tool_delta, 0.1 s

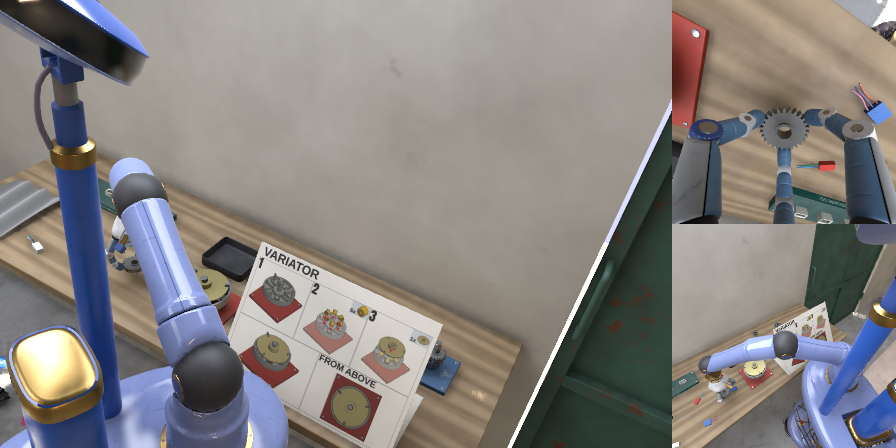R -364 1075 1230, 0 100 0, -85 0 53, 51, tips 0 -33 146, 30 17 146, -28 17 146. Base. Camera 1130, 7 59 81, 99 -12 0

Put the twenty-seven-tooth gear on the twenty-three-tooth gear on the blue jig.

R496493452500500500485t500513496i485491495m516489494
